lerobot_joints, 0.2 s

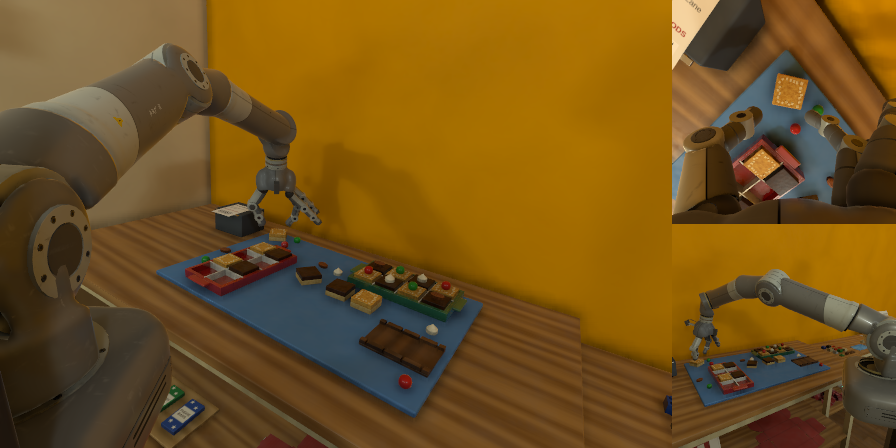R joints -1 67 -34 47 19 71 37, 854 -161 86, 24 -1 -97, 10 -99 3, 58, tips 0 -42 176, 30 124 157, 0 39 178, -30 124 157. Torso joints 710. Base. Camera -200 -232 437, 94 -10 -32, -8 -99 9
{"j1.pos": -0.6, "j2.pos": 67.1, "j3.pos": -33.9, "j4.pos": 46.7, "j5.pos": 18.7, "j6.pos": 71.5, "j7.pos": 37.3, "grip.pos": 38, "thumb_x.pos": 0.0, "thumb_y.pos": -42.0, "thumb_z.pos": 175.8, "index_x.pos": 30.3, "index_y.pos": 124.4, "index_z.pos": 157.2, "middle_x.pos": 0.0, "middle_y.pos": 39.5, "middle_z.pos": 178.2, "ring_x.pos": -30.3, "ring_y.pos": 124.4, "ring_z.pos": 157.1, "t1.pos": 710.3, "forward.pos": 0.0, "left.pos": 0.0, "turn_left.pos": 0.0}

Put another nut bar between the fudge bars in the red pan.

{"j1.pos": 0.6, "j2.pos": 71.9, "j3.pos": -36.1, "j4.pos": 38.3, "j5.pos": 19.0, "j6.pos": 73.2, "j7.pos": 46.6, "grip.pos": 38, "thumb_x.pos": 0.0, "thumb_y.pos": -41.6, "thumb_z.pos": 175.9, "index_x.pos": 30.3, "index_y.pos": 124.4, "index_z.pos": 157.2, "middle_x.pos": 0.0, "middle_y.pos": 39.7, "middle_z.pos": 178.3, "ring_x.pos": -30.3, "ring_y.pos": 124.4, "ring_z.pos": 157.2, "t1.pos": 710.3, "forward.pos": 0.0, "left.pos": 0.0, "turn_left.pos": 0.0}
